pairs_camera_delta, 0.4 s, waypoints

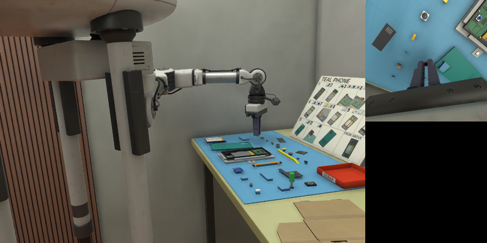R 301 43 1165, 6 97 21, -58 21 -79, 9. Base. Camera 346, -6 -98 -20

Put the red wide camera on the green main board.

position x=-28 y=+30 z=-97 rotation rx=+1.8 ry=+37.3 rz=+8.1 grip=-3
